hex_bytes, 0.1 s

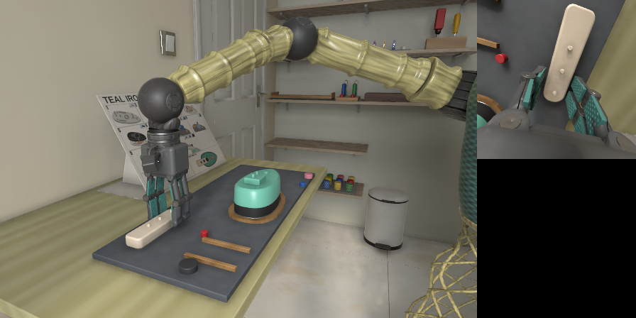R -149 267 587, 0 100 0, -90 0 43, 49. Camera 306, 0 25 97, 100 0 0

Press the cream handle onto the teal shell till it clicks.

8017FE81280080080090D
